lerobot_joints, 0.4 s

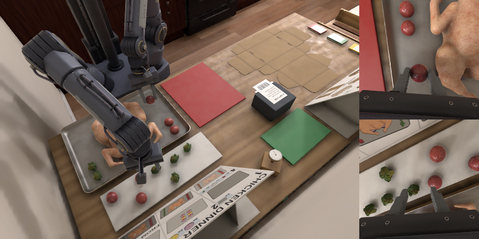R joints -14 50 -7 65 -15 69 35, 595 -141 71, 0 0 -100, -34 -94 0, 47. L joints -64 25 -24 126 -22 33 48, 325 15 74, 24 -5 -97, -19 -98 1, 37. Torso joints 491. Base. Camera 904 -173 742, -50 28 -82, 56 82 -7
{"right_j1.pos": -14.0, "right_j2.pos": 50.4, "right_j3.pos": -7.4, "right_j4.pos": 64.6, "right_j5.pos": -15.1, "right_j6.pos": 69.3, "right_j7.pos": 34.9, "right_grip.pos": 42, "left_j1.pos": -64.2, "left_j2.pos": 24.9, "left_j3.pos": -23.8, "left_j4.pos": 126.5, "left_j5.pos": -22.2, "left_j6.pos": 33.3, "left_j7.pos": 47.9, "left_grip.pos": 34, "t1.pos": 491.3, "forward.pos": 0.0, "left.pos": 0.0, "turn_left.pos": 0.0}

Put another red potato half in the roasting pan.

{"right_j1.pos": -16.2, "right_j2.pos": 62.3, "right_j3.pos": -7.2, "right_j4.pos": 45.7, "right_j5.pos": -13.7, "right_j6.pos": 76.8, "right_j7.pos": 38.5, "right_grip.pos": 42, "left_j1.pos": -66.6, "left_j2.pos": 30.4, "left_j3.pos": -26.7, "left_j4.pos": 135.1, "left_j5.pos": -25.6, "left_j6.pos": 20.7, "left_j7.pos": 54.4, "left_grip.pos": 31, "t1.pos": 491.4, "forward.pos": 0.0, "left.pos": 0.0, "turn_left.pos": 0.0}
